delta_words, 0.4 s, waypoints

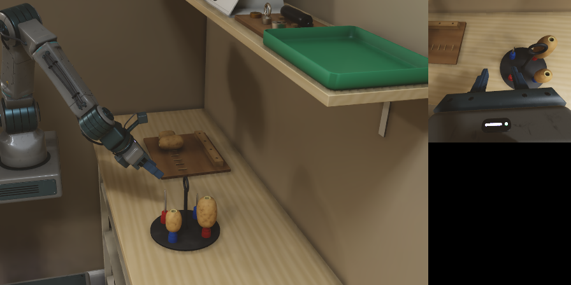R -138 714 1331, 61 73 30, 44 1 -90, 49. Camera 875, 2 43 90, 100 -4 0

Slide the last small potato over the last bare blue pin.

R left 2 down 18 away 165 tipnear 7 cw 3 tipleft 16
